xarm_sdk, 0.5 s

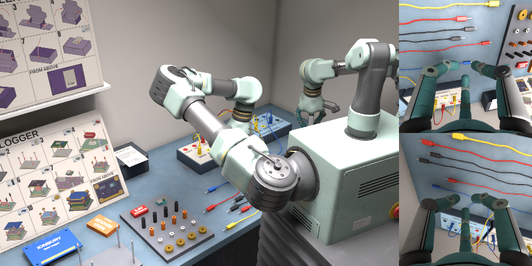R 510 -282 134, 13 -16 -98, 10 98 -15, 26, tips 0 -21 146, 18 11 146, -18 10 147. L 431 84 134, -1 19 -98, -66 73 15, 26, tips 0 21 146, 18 -11 146, -18 -11 147. Base. Camera -603 701 910, 78 -38 -49, -44 -90 0
right.set_servo_cartesian([510.1, -281.6, 134.2, -171.2, 8.1, 175.2])
right.set_gripper_position(154)
right.move_thumb(0.0, -20.6, 146.4)
right.move_index(18.2, 10.8, 146.5)
right.move_middle(-18.2, 10.2, 146.6)
left.set_servo_cartesian([431.4, 84.4, 134.0, 171.3, 6.7, -139.0])
left.set_gripper_position(157)
left.move_thumb(0.0, 21.1, 146.3)
left.move_index(18.5, -10.9, 146.2)
left.move_middle(-17.9, -10.8, 146.5)
base.move(0.0, 0.0, 0.0)

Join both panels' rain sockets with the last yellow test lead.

right.set_servo_cartesian([421.1, -325.0, 70.8, -143.5, 2.0, 191.5])
right.set_gripper_position(156)
right.move_thumb(0.0, -20.1, 146.4)
right.move_index(18.5, 11.0, 146.1)
right.move_middle(-18.4, 10.3, 146.4)
left.set_servo_cartesian([324.6, 122.1, 69.8, 143.5, 1.5, -150.9])
left.set_gripper_position(156)
left.move_thumb(0.0, 20.9, 146.2)
left.move_index(18.2, -10.5, 146.2)
left.move_middle(-17.9, -11.0, 146.5)
